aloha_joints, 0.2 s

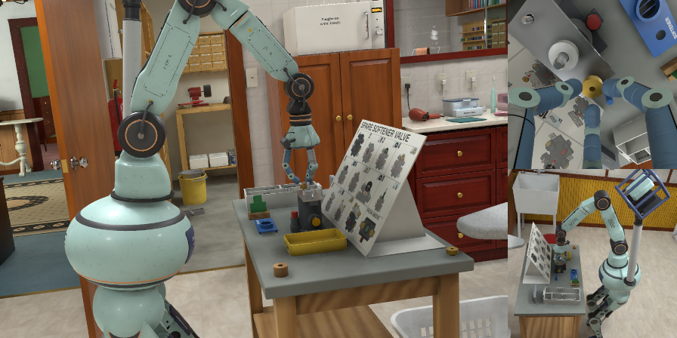R joints 1 15 120 1 38 -110, 393 -3 134, 0 1 -100, -32 95 1, 25, tips 0 -20 147, 17 10 147, -18 10 146. Torso joints 278. Base. Camera 99 -1384 449, 11 97 -19, 99 -13 -9
[0.013, 0.257, 2.092, 0.018, 0.663, -1.927, 0.17, 0.000, -0.020, 0.147, 0.017, 0.010, 0.147, -0.018, 0.010, 0.146, 0.278, 0.000, 0.000, 0.000]

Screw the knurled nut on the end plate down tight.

[0.010, 0.265, 2.090, 0.010, 0.661, -2.397, 0.18, 0.000, -0.020, 0.147, 0.018, 0.011, 0.147, -0.018, 0.010, 0.147, 0.278, 0.000, 0.000, 0.000]
